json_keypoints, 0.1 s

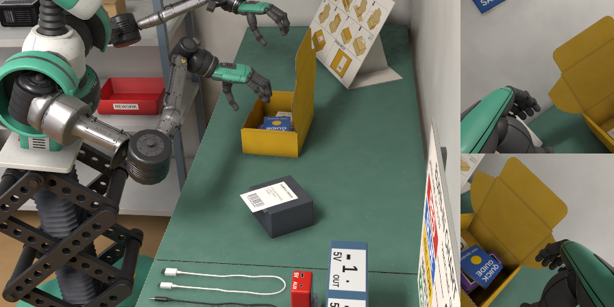R 533 8 181, 29 0 -96, 96 4 29, 71, tips 15 6 124, 21 92 125, 4 91 125, -12 92 121, -27 88 109. L 605 359 211, 44 -29 -85, -80 30 -52, 59, tips 15 -10 125, 21 -84 125, 4 -84 125, -12 -84 121, -28 -86 109. Base. Camera 581 -1538 982, -6 85 -53, 100 2 -8
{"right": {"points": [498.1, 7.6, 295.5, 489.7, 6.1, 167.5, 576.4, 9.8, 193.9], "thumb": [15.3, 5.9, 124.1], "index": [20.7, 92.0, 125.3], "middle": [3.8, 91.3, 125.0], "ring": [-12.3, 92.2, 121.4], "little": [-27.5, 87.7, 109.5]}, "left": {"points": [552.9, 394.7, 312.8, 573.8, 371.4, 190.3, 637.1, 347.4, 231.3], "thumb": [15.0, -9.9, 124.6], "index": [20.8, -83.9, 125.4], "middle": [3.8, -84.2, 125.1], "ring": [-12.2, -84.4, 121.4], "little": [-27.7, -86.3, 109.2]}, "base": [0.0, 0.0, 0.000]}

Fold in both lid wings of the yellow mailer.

{"right": {"points": [498.8, -36.0, 307.1, 519.3, -32.4, 181.1, 595.9, -34.6, 224.1], "thumb": [15.3, 10.9, 124.1], "index": [20.7, 89.8, 125.5], "middle": [3.8, 89.7, 125.0], "ring": [-12.3, 86.1, 121.4], "little": [-27.5, 87.5, 108.9]}, "left": {"points": [587.1, 389.9, 313.0, 618.3, 361.8, 193.9, 677.5, 338.9, 241.0], "thumb": [14.9, -9.9, 124.6], "index": [20.8, -84.4, 125.4], "middle": [3.8, -84.3, 125.1], "ring": [-12.3, -85.0, 121.4], "little": [-27.8, -86.1, 109.6]}}
